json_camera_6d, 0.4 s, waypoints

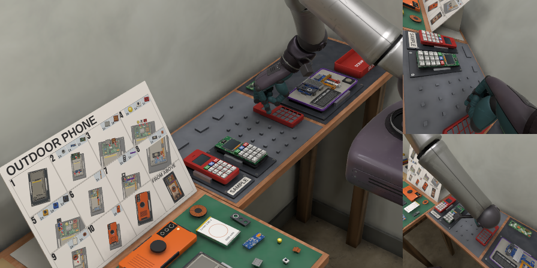R 184 -66 1830, 6 81 58, -100 6 3, 0, tips 21 44 81, 18 47 124, 6 44 74, -10 40 66, -22 38 60. Base. Camera 1071, -2 -81 -58
{"arm": {"position": [0.184, -0.066, 1.830], "rotation": [0.012, 0.583, -0.812, -0.998, 0.056, 0.026], "gripper": 0.000, "thumb": [0.021, 0.044, 0.081], "index": [0.018, 0.047, 0.124], "middle": [0.006, 0.044, 0.074], "ring": [-0.010, 0.040, 0.066], "little": [-0.022, 0.038, 0.060]}, "base": [0.000, 0.000, 0.000]}

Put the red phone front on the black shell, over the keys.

{"arm": {"position": [0.208, -0.086, 1.867], "rotation": [0.669, 0.418, -0.615, -0.743, 0.404, -0.534], "gripper": 0.000, "thumb": [0.022, 0.045, 0.081], "index": [0.017, 0.047, 0.125], "middle": [0.006, 0.044, 0.074], "ring": [-0.010, 0.040, 0.066], "little": [-0.022, 0.038, 0.060]}, "base": [0.000, 0.000, 0.000]}
